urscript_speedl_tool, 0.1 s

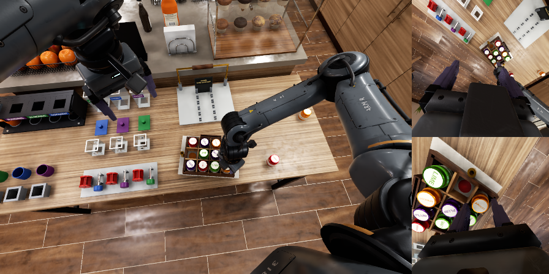R 90 761 207, 0 100 0, 66 0 -75, 49. L -170 361 248, 0 100 0, 80 0 60, 94. Base. Camera 1605, 0 91 40, 100 0 0

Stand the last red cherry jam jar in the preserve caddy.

speedl(in_tool([0.057, 0.036, -0.101, 0.00, 0.00, 0.00]), a=5) # right
rq_move(123) # right
speedl(in_tool([0.000, 0.000, 0.000, 0.00, 0.00, 0.00]), a=5) # left
rq_move(0) # left
set_base([0.000, 0.000, 0.00])
